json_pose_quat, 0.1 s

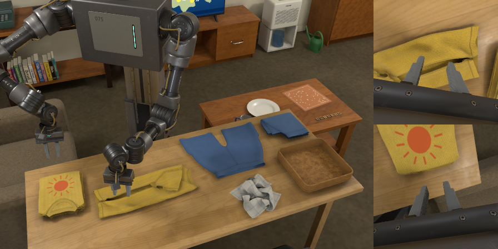R 401 -238 902, 20 4 -98, 52 -85 7, 30. L 484 117 862, 0 0 -100, 14 -99 0, 45. Base. Camera 1351 639 2037, -74 -21 -64, -28 96 0
{"right": {"position": [0.401, -0.238, 0.902], "rotation": [0.009, 0.957, 0.270, 0.104], "gripper": 0.030}, "left": {"position": [0.484, 0.117, 0.862], "rotation": [0.002, -0.997, -0.071, -0.002], "gripper": 0.045}, "base": [0.000, 0.000, 0.000]}

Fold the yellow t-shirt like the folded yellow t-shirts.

{"left": {"position": [0.486, 0.108, 0.862], "rotation": [0.002, -0.999, -0.041, -0.002]}}
